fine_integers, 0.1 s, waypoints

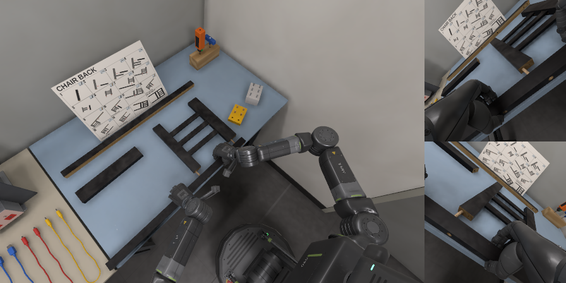R 575 -155 14, 1 3 -100, 100 4 1, 26, tips 15 15 125, 22 56 125, 4 56 125, -13 55 122, -27 56 109. L 566 80 17, 3 3 -100, -100 5 -2, 25, tips 15 -26 124, 21 -66 125, 3 -66 125, -13 -65 122, -28 -63 109. Base. Camera 406 152 930, 26 -35 -90, -71 -70 7
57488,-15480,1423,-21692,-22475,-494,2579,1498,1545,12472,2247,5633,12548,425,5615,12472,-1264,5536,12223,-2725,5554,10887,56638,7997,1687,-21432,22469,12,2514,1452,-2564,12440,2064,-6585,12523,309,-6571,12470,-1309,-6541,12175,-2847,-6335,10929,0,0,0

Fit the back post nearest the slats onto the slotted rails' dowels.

57138,-15473,1020,-21760,-22367,-306,1116,1796,5535,11254,1980,3780,11728,486,4764,12089,-1197,4948,11931,-2685,5425,10850,56530,7843,1689,-21426,22531,-94,1031,1786,-6773,10535,2003,-4195,11609,401,-5406,11986,-1234,-5778,11918,-2834,-6189,10886,16,5,-1
